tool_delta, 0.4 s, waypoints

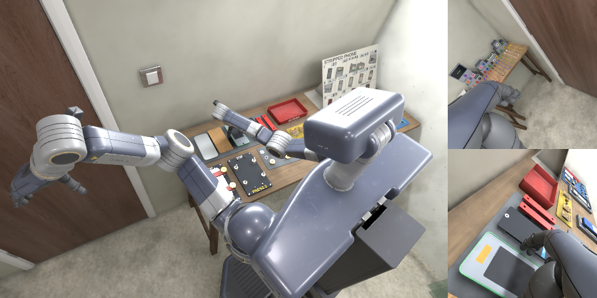R 112 1030 885, -1 100 0, 90 1 44, 84, tips 15 -3 125, 24 96 126, 6 96 126, -10 41 66, -21 39 60. L -371 552 280, 0 100 0, 100 0 3, 96, tips 15 12 123, 21 -106 124, 4 -106 125, -13 -107 122, -28 -104 102. Base. Camera 1919, 3 80 60, 100 -4 0

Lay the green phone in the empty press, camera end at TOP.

R499500504500500500486t500509500i500494500m500496500r500500500l500500500 L500500500 B500500500
